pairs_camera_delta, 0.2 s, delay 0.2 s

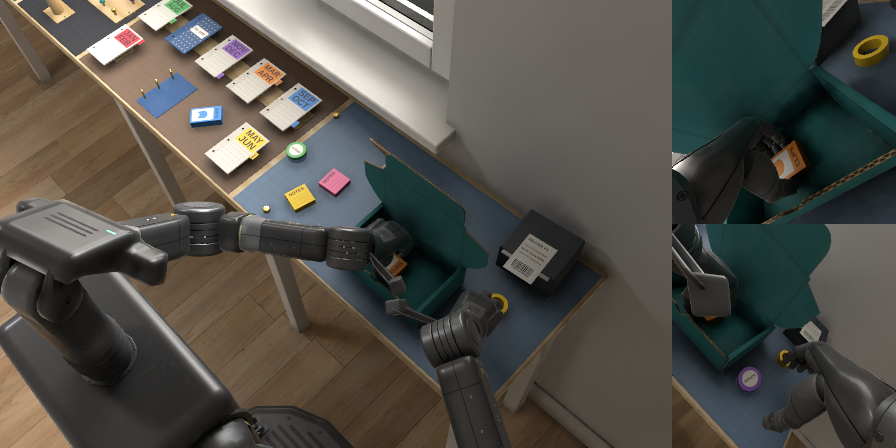R 223 186 1159, 9 53 84, 51 -75 42, 81, tips 15 -1 125, 21 95 125, 4 95 125, -13 95 122, -28 96 107. L 108 75 1321, 2 46 89, -72 62 -31, 40, tips 15 -17 124, 21 -72 125, 4 -72 125, -13 -72 122, -28 -68 109. Base. Camera 2007, -9 -53 -84

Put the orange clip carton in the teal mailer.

R: position x=+0 y=+0 z=+0 grip=-1 thumb thumb_x=+0 thumb_y=+0 thumb_z=+0 index index_x=+0 index_y=+0 index_z=+0 middle middle_x=+0 middle_y=+0 middle_z=+0 ring ring_x=+0 ring_y=+0 ring_z=+0 little little_x=+0 little_y=+0 little_z=+1 | L: position x=-1 y=+1 z=+2 rotation rx=+0.0 ry=+0.1 rz=+0.0 grip=-15 thumb thumb_x=+1 thumb_y=-11 thumb_z=-2 index index_x=+0 index_y=+6 index_z=-1 middle middle_x=+0 middle_y=+3 middle_z=-1 ring ring_x=+0 ring_y=+1 ring_z=+0 little little_x=+0 little_y=+0 little_z=+0 | base forward=+0 left=+0 turn_left=+0.0
